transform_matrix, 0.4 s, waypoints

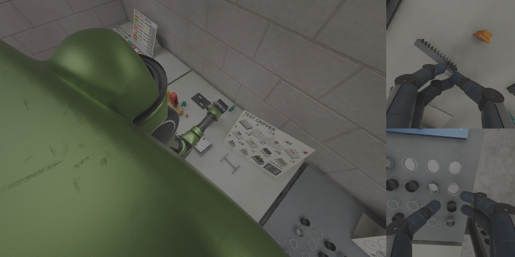R 250 -690 183, 0 0 -100, -99 -17 0, 30, tips 0 -24 146, 12 23 146, -12 23 146. L 529 308 70, -6 -4 -100, 80 60 -7, 0, tips 0 7 144, 12 -13 147, -12 -1 143. Base. Camera 74 44 930, 29 33 -90, 75 -66 0
right matrix: 0.168 -0.986 -0.005 0.250 -0.986 -0.168 0.002 -0.690 -0.003 0.004 -1.000 0.183; gripper: 0.030; thumb: 0.000 -0.024 0.146; index: 0.012 0.023 0.146; middle: -0.012 0.023 0.146
left matrix: -0.601 0.797 -0.062 0.529 0.799 0.600 -0.037 0.308 0.008 -0.072 -0.997 0.070; gripper: 0.000; thumb: 0.000 0.007 0.144; index: 0.012 -0.013 0.147; middle: -0.012 -0.001 0.143
base: 0.000 0.000 0.000

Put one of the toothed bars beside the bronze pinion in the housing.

right matrix: 0.168 -0.986 -0.004 0.250 -0.986 -0.168 0.002 -0.690 -0.003 0.004 -1.000 0.183; index: 0.012 0.023 0.147; middle: -0.012 0.023 0.147
left matrix: -0.899 0.438 -0.012 0.467 0.436 0.893 -0.110 0.308 -0.037 -0.104 -0.994 0.103; thumb: 0.000 -0.005 0.139; index: 0.012 0.004 0.140; middle: -0.012 0.003 0.141
